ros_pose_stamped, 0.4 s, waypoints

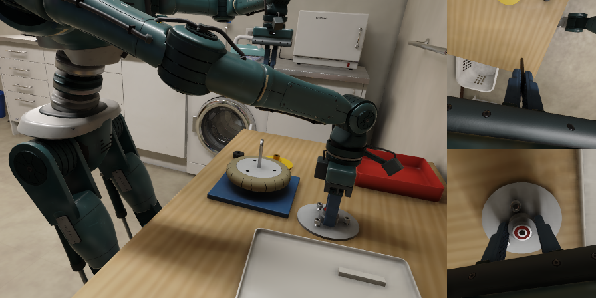R 606 -167 21, 0 -1 -100, -18 -98 1, 41. L 439 237 235, 0 -1 -100, -99 10 0, 5. Base. Camera 463 -737 371, -14 91 -38, 98 17 6
right_pose: {position: {x: 0.6057, y: -0.1667, z: 0.0207}, orientation: {x: 0.996, y: -0.090, z: 0.000, w: 0.003}}
right_gripper: {position: 0.0409}
left_pose: {position: {x: 0.4394, y: 0.2372, z: 0.2345}, orientation: {x: 0.671, y: -0.742, z: 0.003, w: 0.005}}
left_gripper: {position: 0.0053}
base: {forward: 0.0000, left: 0.0000, turn_left: 0.000}

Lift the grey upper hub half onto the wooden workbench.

right_pose: {position: {x: 0.6058, y: -0.1669, z: 0.0227}, orientation: {x: 0.996, y: -0.090, z: -0.001, w: 0.004}}
right_gripper: {position: 0.0542}
left_pose: {position: {x: 0.4392, y: 0.2371, z: 0.2346}, orientation: {x: 0.671, y: -0.742, z: 0.003, w: 0.005}}
left_gripper: {position: 0.0000}
base: {forward: 0.0001, left: 0.0000, turn_left: 0.000}
